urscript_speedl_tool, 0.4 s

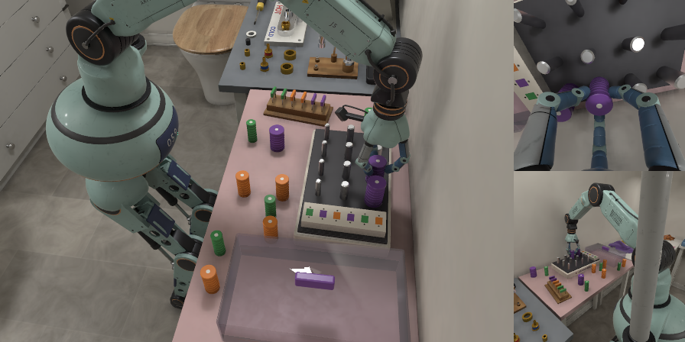R 214 713 656, -1 100 0, 82 1 57, 30, tips 0 -24 146, 20 12 146, -19 11 146. Base. Camera 814, -5 74 67, 100 7 0

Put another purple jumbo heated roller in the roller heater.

speedl(in_tool([0.000, 0.000, 0.000, 0.00, 0.00, 0.00]), a=5)
rq_move(168)
set_thumb([0.000, -0.031, 0.004])
set_index([0.029, 0.016, 0.005])
set_middle([-0.033, 0.016, 0.005])
set_base([0.000, 0.000, 0.000])
